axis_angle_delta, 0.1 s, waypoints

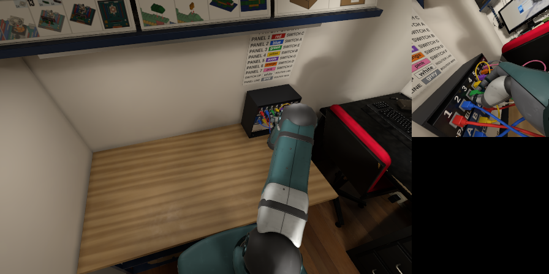R 687 -407 1017, 98 3 -21, 3 -100 0, 2, tips 15 34 124, 16 57 126, 7 44 64. Base. Head -15 49. Camera 16 153 1725, 64 -17 -75, -26 -97 0

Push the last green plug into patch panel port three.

position: 0.0 0.0 0.0; rotation: -0.13 0.98 -0.12 0.2; gripper: 0.0; thumb: 0.2 1.7 -0.6; index: 0.3 -1.7 -0.6; middle: 0.0 0.0 -0.1
base: 0.0 0.0 0.0
